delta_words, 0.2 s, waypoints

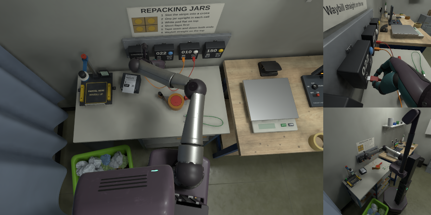R -15 1128 670, 2 82 57, 99 6 -13, 2, tips 13 34 124, 17 58 126, 7 45 63, -10 42 56, -22 42 51. Base. Camera 1353, 0 95 32, 100 0 0

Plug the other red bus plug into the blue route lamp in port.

R left 2 down 1 away 8 tipaway 1 cw 3 close 2t505527489i504472486m500500500r500500500l500500500 B500500500
